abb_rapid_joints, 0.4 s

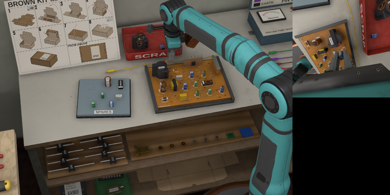R joints -24 1 103 0 76 115, 614 245 918, 0 0 -100, 100 -3 0, 14. Camera -687 559 2287, 62 -10 -77, -16 -99 1
MoveAbsJ [-23.8,1.4,102.7,0.3,75.8,115.2], vmax, fine, tool0;
g_MoveTo 14.4;

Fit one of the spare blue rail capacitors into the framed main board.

MoveAbsJ [-21.5,1.9,107.2,-0.2,70.8,125.1], vmax, fine, tool0;
g_MoveTo 0.3;
